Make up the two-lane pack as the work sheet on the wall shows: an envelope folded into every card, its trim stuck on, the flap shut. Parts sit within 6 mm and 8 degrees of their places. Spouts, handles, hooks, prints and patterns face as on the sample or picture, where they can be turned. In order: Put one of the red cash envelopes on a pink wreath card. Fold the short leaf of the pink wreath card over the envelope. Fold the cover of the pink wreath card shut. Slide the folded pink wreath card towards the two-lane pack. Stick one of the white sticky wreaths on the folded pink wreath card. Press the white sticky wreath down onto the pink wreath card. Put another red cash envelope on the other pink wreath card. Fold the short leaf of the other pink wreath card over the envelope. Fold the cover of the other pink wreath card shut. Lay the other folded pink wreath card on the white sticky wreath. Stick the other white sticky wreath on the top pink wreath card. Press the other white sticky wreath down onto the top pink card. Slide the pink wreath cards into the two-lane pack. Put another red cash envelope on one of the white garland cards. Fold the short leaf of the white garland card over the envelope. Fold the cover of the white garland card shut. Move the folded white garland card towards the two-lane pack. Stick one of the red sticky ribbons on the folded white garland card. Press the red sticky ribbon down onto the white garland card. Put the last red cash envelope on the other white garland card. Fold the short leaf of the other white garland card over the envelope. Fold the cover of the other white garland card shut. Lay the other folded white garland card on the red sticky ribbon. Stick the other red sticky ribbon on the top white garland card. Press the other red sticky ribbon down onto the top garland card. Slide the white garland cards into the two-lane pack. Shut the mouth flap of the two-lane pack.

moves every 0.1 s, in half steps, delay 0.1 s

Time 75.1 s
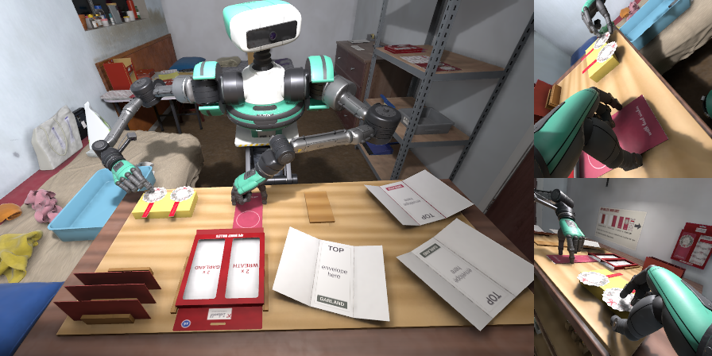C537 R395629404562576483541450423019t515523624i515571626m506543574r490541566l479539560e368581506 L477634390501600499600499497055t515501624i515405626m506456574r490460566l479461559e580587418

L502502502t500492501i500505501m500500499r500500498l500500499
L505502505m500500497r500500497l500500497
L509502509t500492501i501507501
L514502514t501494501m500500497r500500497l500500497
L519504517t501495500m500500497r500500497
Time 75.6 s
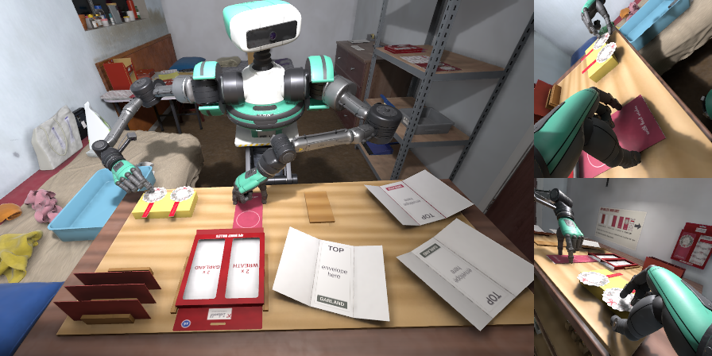C537 R395629404563576483541450423019t515523624i515571626m506543574r490541566l479539560e368581506 L479634391500600498600500497048t515495625i515408626m506456571r491460563l479461556e582587419

L522506521m500500497l500499498
L524506521m500500497r499499498e524494512
L524506522l500499499
L524506521t501500500i500503500
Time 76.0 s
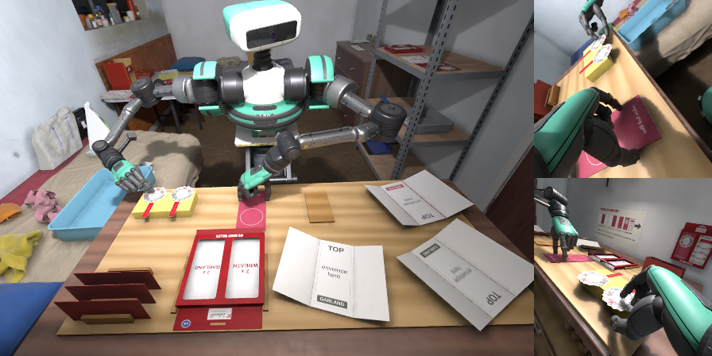C537 R395629404563576483541450423019t515523624i515571626m506543574r490541566l479539560e368581506 L483634395500600498600500497046t514493625i515407626m506456567r490459560l478460554e586586422

L524506522t501502500i500502500m500500501r500499500
L524506522m500500502r500500501l501501501
L526504522t502503500i501502500r500500502l501501502
L526504520t502503500i501501500m500500502r500500502
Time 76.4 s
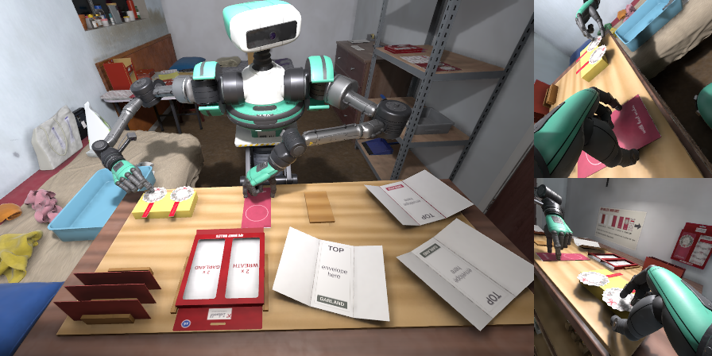C537 R395629404563576483541450423019t515523624i515571626m506543574r490541566l479539560e368581506 L487634399500600498600500497047t513493624i514406625m506456569r490459561l479460555e591586425

L524504521t502503500m500500502r500500502l500500502
L524504521m500500502r500500502
L524504522t501504500i500503500m500500504r500500502l500500502
L524504522t502505500i501503501r500500502
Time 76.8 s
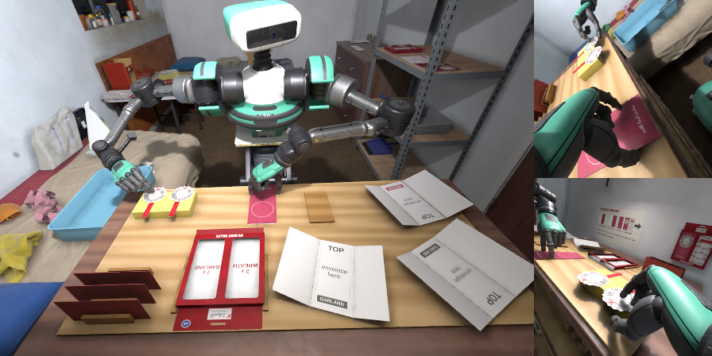C537 R395629404563576483541450423019t515523624i515571626m506543574r490541566l479539560e368581506 L491634403500600499600500497048t513495624i514406625m506456572r490459564l478460557e595586428

L524504521t502505500i501504501r500500502l500500502
L524504521t502505500m500500501
L524504521t502503500
L524504521i501505501l501501501
